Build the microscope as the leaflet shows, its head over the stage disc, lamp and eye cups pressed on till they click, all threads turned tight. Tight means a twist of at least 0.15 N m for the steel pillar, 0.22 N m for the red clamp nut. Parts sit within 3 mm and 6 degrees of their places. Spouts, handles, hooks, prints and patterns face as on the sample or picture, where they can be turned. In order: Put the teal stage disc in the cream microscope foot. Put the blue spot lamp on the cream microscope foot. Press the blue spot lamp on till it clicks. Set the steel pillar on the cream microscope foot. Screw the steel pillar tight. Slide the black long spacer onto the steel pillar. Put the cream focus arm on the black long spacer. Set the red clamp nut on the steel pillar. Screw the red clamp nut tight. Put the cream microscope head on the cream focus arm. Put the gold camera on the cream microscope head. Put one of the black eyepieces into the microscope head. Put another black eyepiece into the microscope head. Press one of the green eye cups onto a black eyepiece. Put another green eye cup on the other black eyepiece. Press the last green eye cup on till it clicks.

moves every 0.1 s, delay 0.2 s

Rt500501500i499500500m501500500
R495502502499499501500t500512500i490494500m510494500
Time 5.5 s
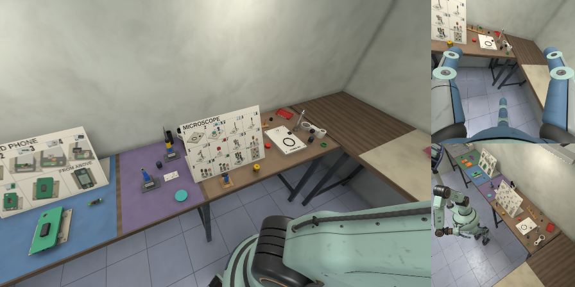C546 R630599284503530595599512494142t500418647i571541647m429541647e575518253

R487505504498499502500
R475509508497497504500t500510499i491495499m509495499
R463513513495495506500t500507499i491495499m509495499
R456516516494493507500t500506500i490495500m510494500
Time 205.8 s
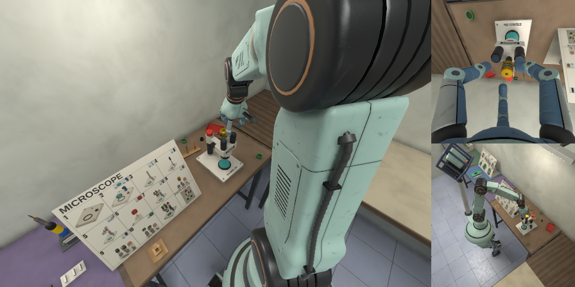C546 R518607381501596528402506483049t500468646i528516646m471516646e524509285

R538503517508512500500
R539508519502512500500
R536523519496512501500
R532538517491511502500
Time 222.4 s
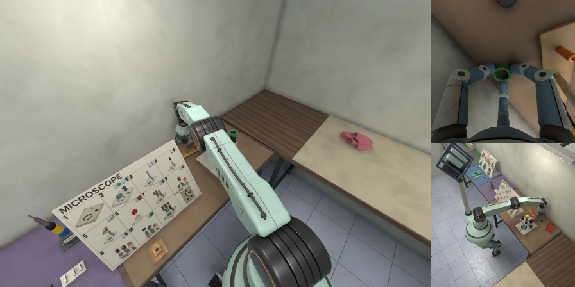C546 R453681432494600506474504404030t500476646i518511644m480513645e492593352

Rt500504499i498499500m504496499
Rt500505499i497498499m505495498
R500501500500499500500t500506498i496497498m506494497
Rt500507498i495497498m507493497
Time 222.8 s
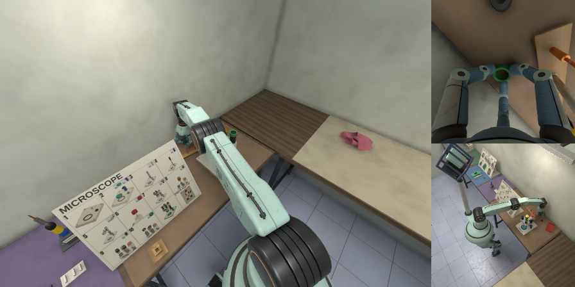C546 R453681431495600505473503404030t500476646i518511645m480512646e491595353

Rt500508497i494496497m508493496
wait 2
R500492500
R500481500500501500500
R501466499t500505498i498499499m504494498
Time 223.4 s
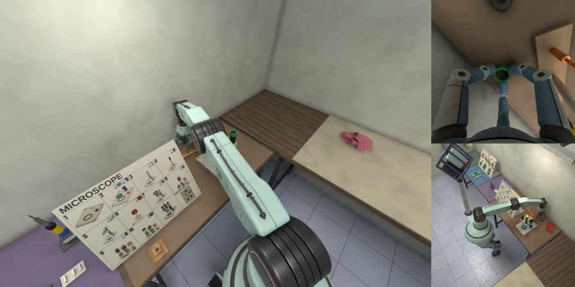C546 R453680431495600505474503404028t500476646i517510645m481512645e492594352

R503457497501502500500
R506455494505505502500
R510459490509508504500
R513458485512510505500
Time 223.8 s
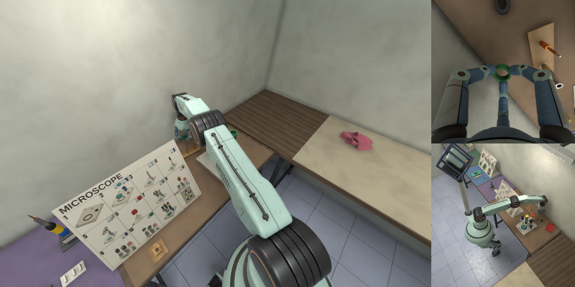C546 R454663430494599508470506405029t500476646i518511645m480512646e493576349

R515458483513511506500i498498499
R517456482513511507500t500506498
R518457481512510507500
R519455480512510508500
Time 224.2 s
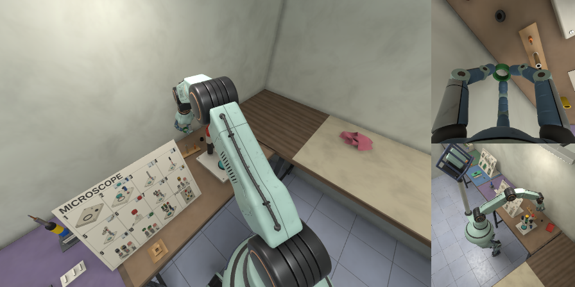C546 R459647425489596526456519412029t500476646i518511645m480512646e499545336

R520456479511510508500
R523458476510511508500
R526462473508512509500
R529470469504513509500
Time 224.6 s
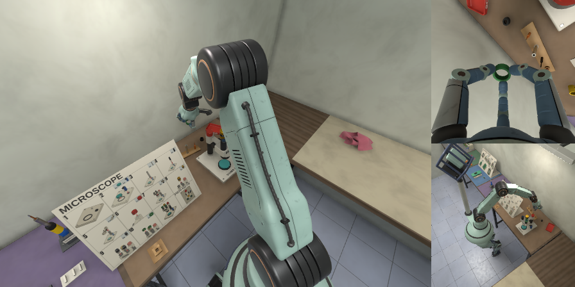C546 R468628417483587546441528425029t500476646i518510645m480512646e508525317

R533479466500515507500t500507498i497497499m506493497
R536489464497515505500t500508497i495496498m507492496
R536495463495514504500
R534497466491513502500
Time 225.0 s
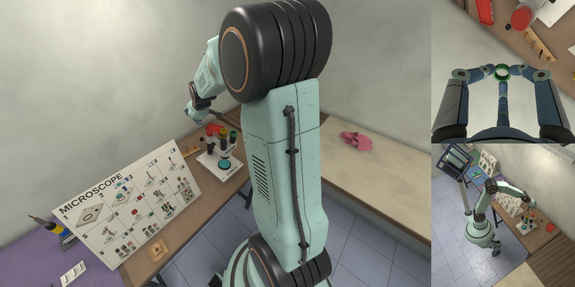C546 R481616403483582554423524440029t500476646i518510645m480512646e516514300

R530497471487512500500
R524496477484510498500
R518496483483508496500
R517496485482508496500
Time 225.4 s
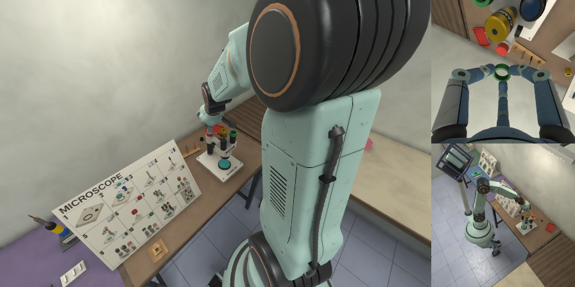C546 R494614388490589545413514454029t500476646i517510645m480511646e521511290

R516497486482508496500
R515497486482508496500
R514499487484507497500
R512506490488506498500
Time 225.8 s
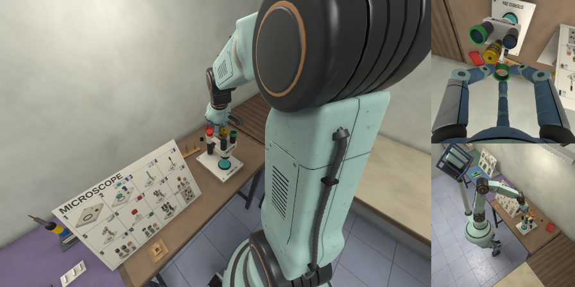C546 R503612380500598519407507463029t500476646i517510645m480511646e521511293

R509513493491504498500t500507497i498498499m506493497
R504516496495502498500t500506498i500499500m504494498
R501515498
R500509499
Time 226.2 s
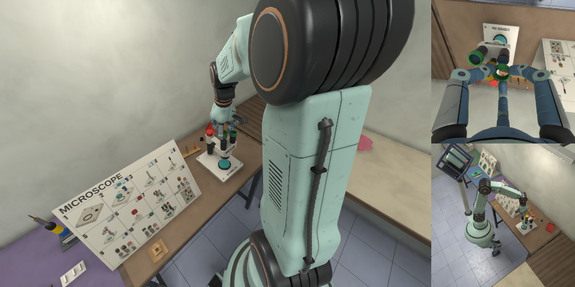C546 R507616376503600506405505468029t500476646i518510645m480511646e520513298

R500503500
hold
hold
R500501501
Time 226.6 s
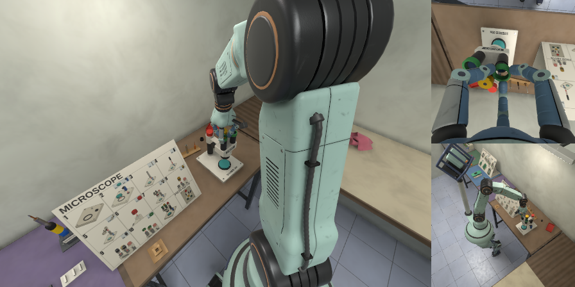C546 R507619376504600505405505468029t500476646i518510645m480512646e520513299

R501502501500500501500
R502503501
R502503501
R501503500
R500504500
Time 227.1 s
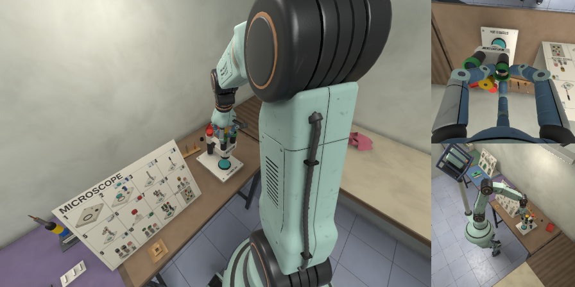C546 R507620376503600505405505468029t500476646i518510645m480512646e520513299

R500504500
R500504500
R500504500
R499504500
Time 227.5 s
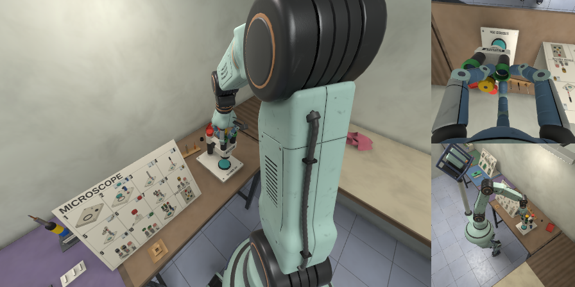C546 R507622376503600505405505468029t500476646i518510645m480512646e520514300

R499503500
hold
Rt500507497i498497498m506493497
Rt500508497i497496498m507493497
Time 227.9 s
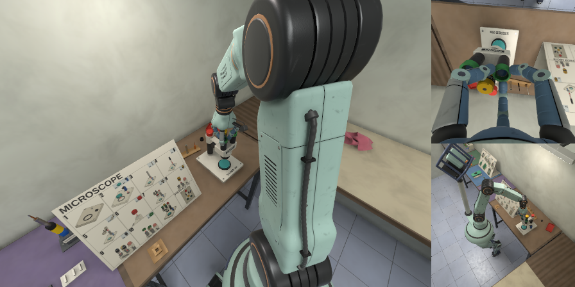C546 R507622376503600506405505468029t500476646i518510645m480511646e520514301

Rt500509496i496496497m508492496
Rt500504498i498498499m504496498
Rt500500501i500501500m499500500
Rt500498500i502502500m498501500
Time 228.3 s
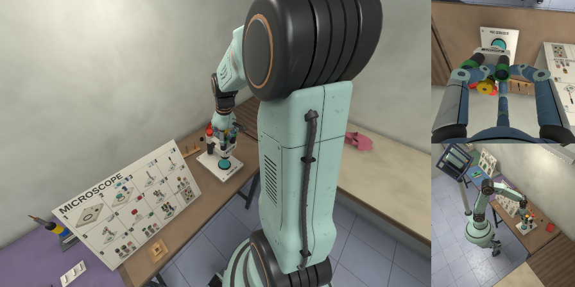C546 R507622376503600506405505468029t500476646i518510644m480511646e520514301

Rt500496500i504503500m496502500
Rt500493500i508505501m493504500
Ri508504501
R501501500498500501500i506503502m495503501
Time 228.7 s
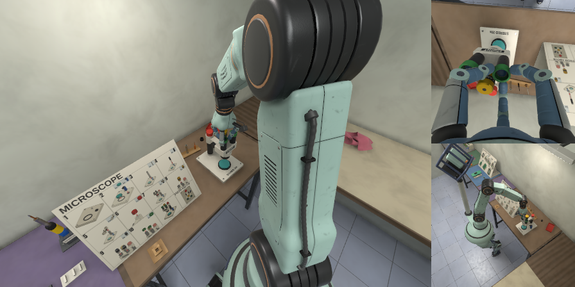C546 R507623376503600505405505468036t500472646i520512645m477513646e520514301

R502503502495500503500i504502501m498501501
R502504503495500503500t500505500i497499501m503498501
Rt500505500
Rt500505500i496498500m505497500
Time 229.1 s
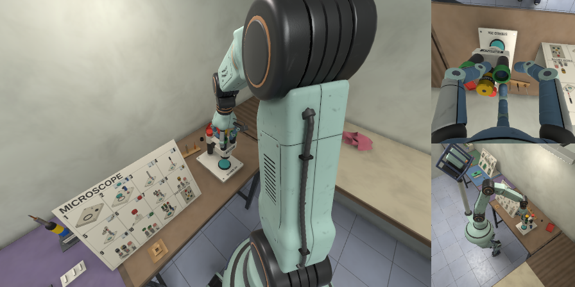C546 R507624376500600501405501468048t500468647i528516646m472516647e520515304

Rt500505500i496497500m505497500
Rt500505500i496497500m505497500
Rt500505500i496497500m505497500
Rt500505500i496498500m505497500
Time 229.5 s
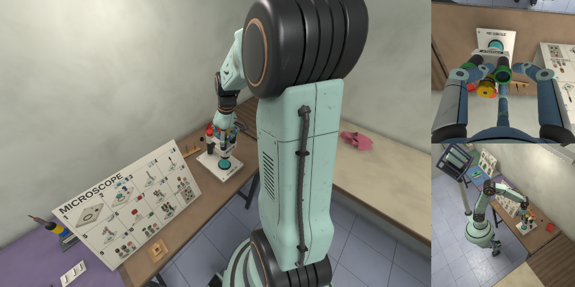C546 R508624377500600500405500468034t500476647i522513647m478512647e520515304

Rt500501500i499500500m502499500
Rt500503498i495497498m506497497
Rt500507497i491495496m510494495
Rt500507497i492495496m508495496
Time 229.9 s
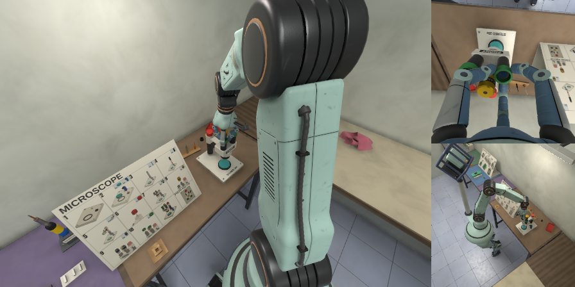C546 R508624377500600500405500468031t500477647i521512647m480512648e520515304

hold
Ri492496497
R500501500t500515493i482490490m518489490
R500503500t500526486i468483478m532481477
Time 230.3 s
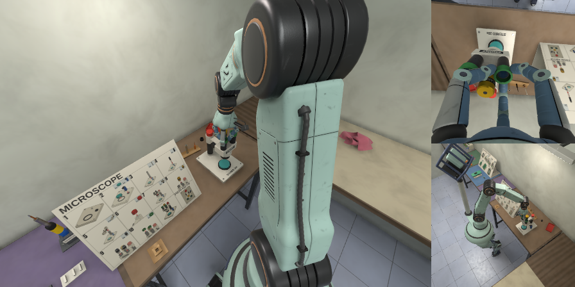C546 R508624377500600500405500468029t500478646i520511646m481511647e520515304

R500504500t500536476i458477463m541475462
R500505500t500537474i457476459m543474458
R500507500t500540470i455474453m545473452
R500508500t500541468i453473449m546472448
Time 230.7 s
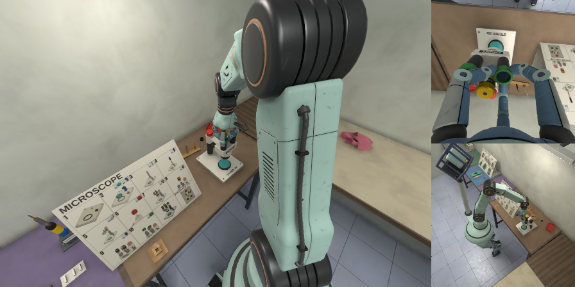C546 R508625377500600500405500468026t500480645i519510645m482511645e520515305

R500510500
R500511500m546472449
R500512500
R500514500
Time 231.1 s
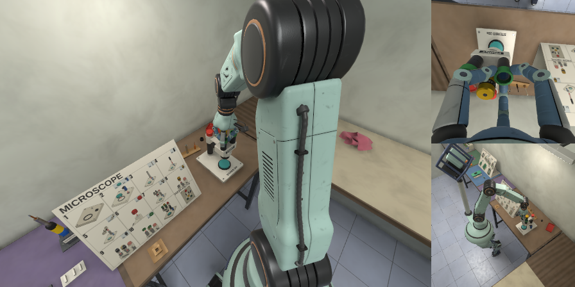C546 R508625377500600501405500468025t500481644i519511645m482511645e520516305

R499514500
hold
R500514500
hold
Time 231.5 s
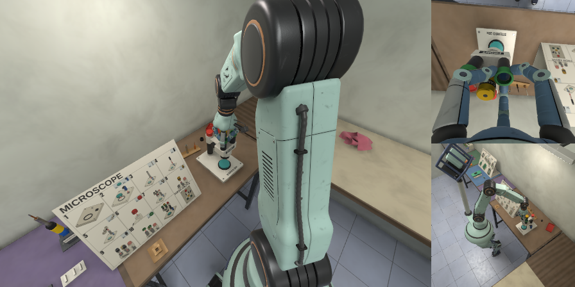C546 R507626377499600501405500468025t500481644i519510644m483512644e519516306

hold
R500511500
R500507500
R500505500
R500504499
R500503499
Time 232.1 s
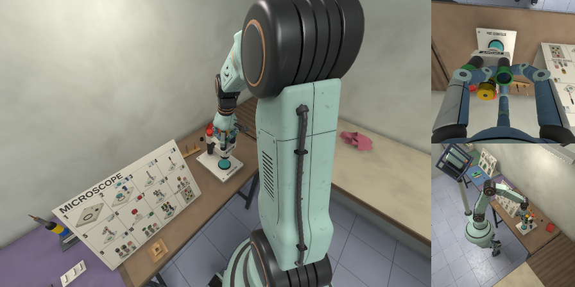C546 R508625377500600500405500468025t500481644i519510644m483512645e520516305

R500502500
hold
hold
R500500500
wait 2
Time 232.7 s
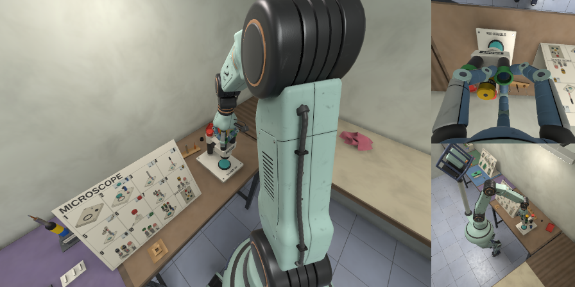C546 R508625377500600500405500468025t500481644i519510645m483512645e520516305

hold
R500502500t500527484i465481474m533479474
Rt500505498i493496497m507496497
R500503499t500498500i501501500m499500500
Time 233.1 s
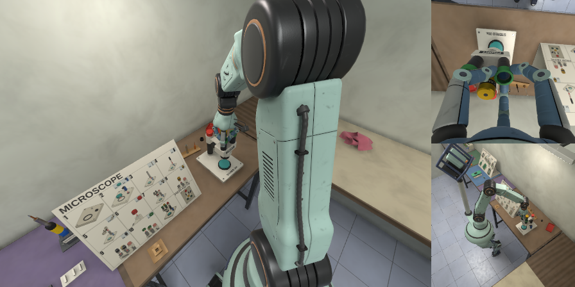C546 R508625377500600500405500468025t500481644i519510645m483512645e520516305

R500503499500499500500t500497500i502502500m497501500
Rt500493500i505504500m493503500
R500500500500501500500t500491501i507505501m492503501
R500494500t500492502m493503501
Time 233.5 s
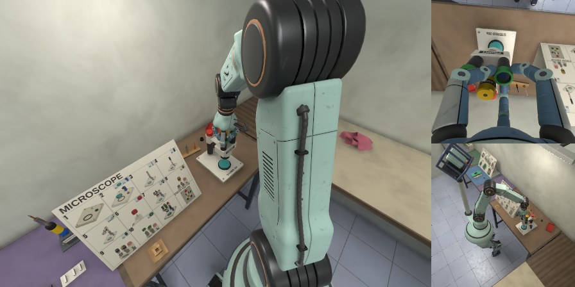C546 R508625377500600500405500467032t500477645i522512645m480513645e520516305

R500487500500500500500t500492502i506504501m492503501
R500477500501499500500t500488501i510506501m489506501
R500470499502499500500
R500466499506497499500t500493500
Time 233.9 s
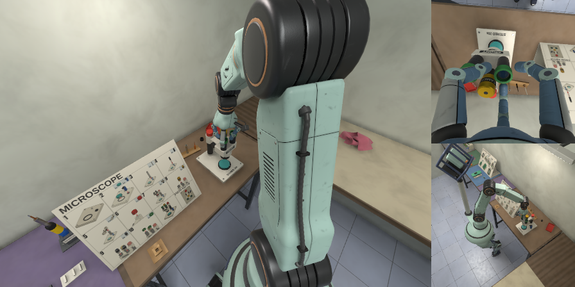C546 R508622377500600500405500468051t500466647i529517646m471517646e520514302

R500466499509495498500
R500468499509495498500
R500473499508496499500
R500480500506497499500
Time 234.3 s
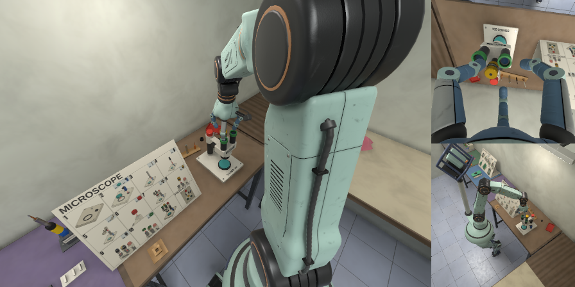C546 R508606377501599512407505463069t500457647i536521647m464522647e522511291

R500487500504499499500
R500494500
hold
hold
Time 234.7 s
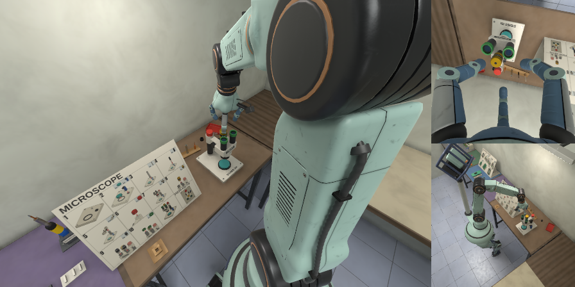C546 R508599377502598518408509461069t500457647i537521647m463522647e523509285

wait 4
R500500500500499500500
hold
hold
hold
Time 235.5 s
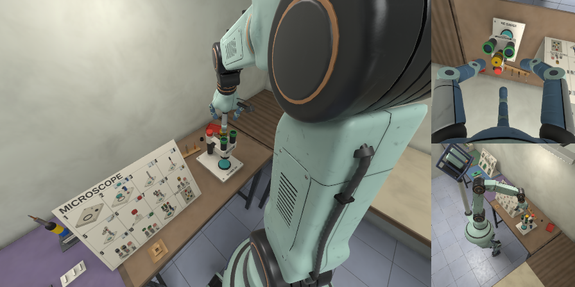C546 R508599376502598518409509460069t500457647i537521647m463522647e523509285

hold
hold
hold
hold
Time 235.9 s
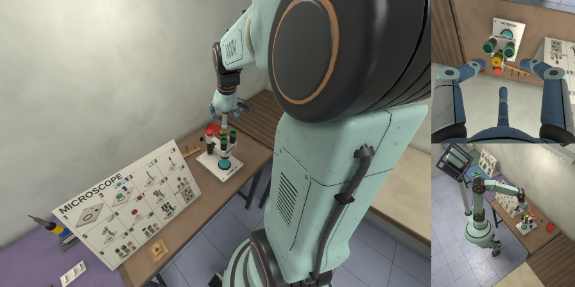C546 R508599376502598518409509460069t500457647i537521647m463522647e523509285

hold
hold
hold
hold
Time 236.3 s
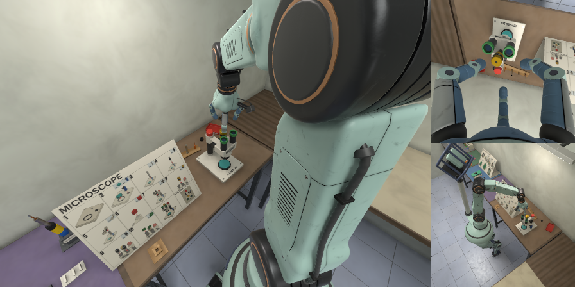C546 R508599376502598518409509460069t500457647i537521647m463522647e523509285

done
